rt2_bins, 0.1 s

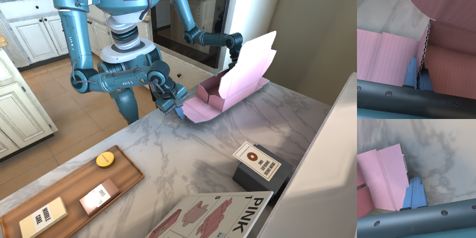R 444 -127 38, 22 29 -93, -10 -94 -32, 0. L 524 256 42, 56 -7 -83, -14 -99 -1, 2. Base. Camera 777 -515 511, -48 54 -69, 74 67 1

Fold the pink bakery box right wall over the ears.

0 129 137 139 128 128 128 254 128 128 122 128 128 128 254 128 128 128
